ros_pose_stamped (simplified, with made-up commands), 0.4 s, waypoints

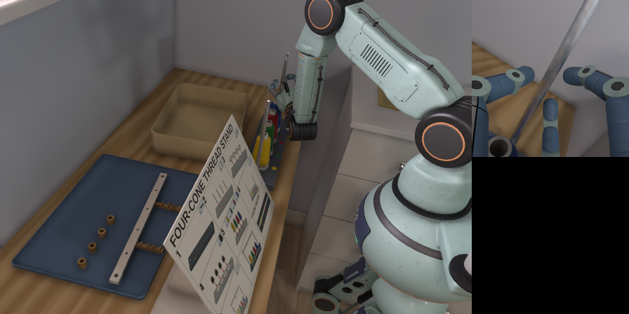R 374 -453 177, 37 -93 6, -93 -37 -5, 36, tips 0 -27 147, 21 12 147, -23 14 146. Base. Camera 291 730 751, 14 -78 -61, -96 -25 10
pose: {position: {x: 0.3744, y: -0.4530, z: 0.1771}, orientation: {x: 0.557, y: -0.400, z: 0.614, w: 0.391}}
gripper: {position: 0.0360}
thumb: {thumb_x: 0.0000, thumb_y: -0.0274, thumb_z: 0.1466}
index: {index_x: 0.0209, index_y: 0.0118, index_z: 0.1466}
middle: {middle_x: -0.0229, middle_y: 0.0135, middle_z: 0.1462}
base: {forward: 0.0000, left: 0.0000, turn_left: 0.000}

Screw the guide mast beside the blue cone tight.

pose: {position: {x: 0.3726, y: -0.4496, z: 0.1800}, orientation: {x: 0.557, y: -0.400, z: 0.614, w: 0.391}}
gripper: {position: 0.0330}
thumb: {thumb_x: 0.0000, thumb_y: -0.0240, thumb_z: 0.1461}
index: {index_x: 0.0199, index_y: 0.0117, index_z: 0.1462}
middle: {middle_x: -0.0213, middle_y: 0.0127, middle_z: 0.1466}
base: {forward: -0.0001, left: 0.0002, turn_left: 0.000}
